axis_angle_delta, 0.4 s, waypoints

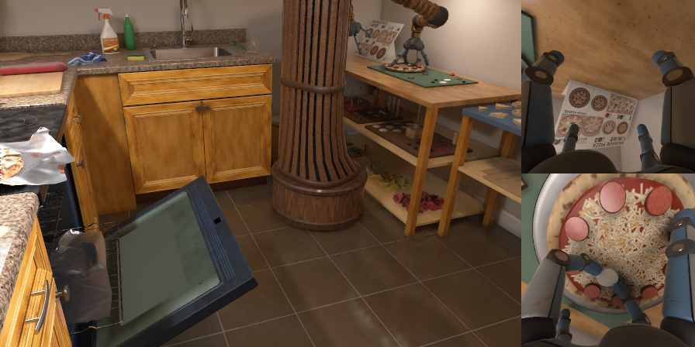R 780 -89 830, -5 2 -100, 43 90 0, 34, tips 0 -28 163, 136 0 166, 0 26 164, -137 0 164. L 687 302 946, 58 10 -81, -68 60 -42, 195, tips 0 110 179, 110 0 179, 0 -110 179, -110 0 179. Base. Camera -1848 -1466 1353, 61 66 -43, 74 -68 0

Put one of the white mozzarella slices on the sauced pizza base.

right position: 0.0 0.0 0.0; rotation: 0.05 -0.97 -0.25 0.1; gripper: 4.2; thumb: 0.0 -0.3 0.0; index: 0.0 0.0 0.0; middle: 0.0 0.5 0.0; ring: -0.1 0.0 0.0
left position: 0.0 0.0 0.0; rotation: 0.79 0.60 -0.13 0.1
base: 0.0 0.0 0.0
